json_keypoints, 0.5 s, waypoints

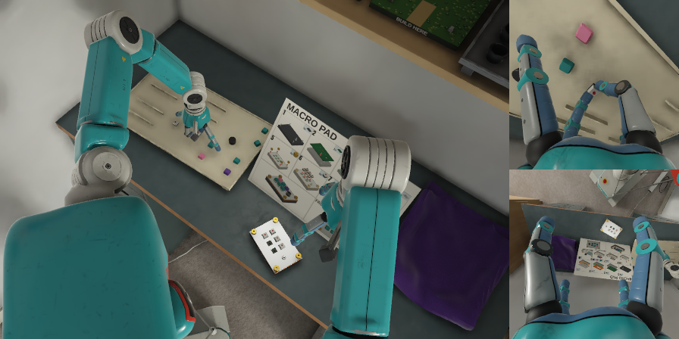R 419 35 559, 0 0 -100, -1 100 0, 126, tips 0 -73 123, 72 0 123, 0 72 123, -72 0 123. L 264 604 58, -1 0 -100, -85 -53 1, 10, tips 0 12 123, 89 0 114, 0 -12 123, -90 0 114. Base. Camera 194 -184 1245, 15 46 -88, 97 -25 4
{"right": {"points": [418.9, 34.7, 679.0, 419.0, -38.2, 558.9, 418.1, 107.9, 559.0], "thumb": [0.0, -72.6, 123.2], "index": [72.4, 0.0, 123.3], "middle": [0.0, 72.4, 123.3], "ring": [-72.4, 0.0, 123.3]}, "left": {"points": [265.1, 603.4, 178.2, 251.2, 595.9, 58.3, 276.9, 612.1, 58.1], "thumb": [0.0, 11.8, 122.7], "index": [89.4, 0.0, 114.3], "middle": [0.0, -12.0, 123.2], "ring": [-89.7, 0.0, 114.1]}, "base": [0.0, 0.0, 0.000]}

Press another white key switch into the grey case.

{"right": {"points": [418.9, 34.8, 678.9, 419.0, -38.2, 558.9, 418.2, 107.9, 559.0]}, "left": {"points": [265.8, 596.0, 188.5, 256.1, 591.4, 68.6, 273.2, 601.8, 68.4], "thumb": [0.0, 7.1, 120.5], "index": [89.7, 0.0, 114.5], "middle": [0.0, -5.2, 120.0], "ring": [-89.4, 0.0, 114.6]}}
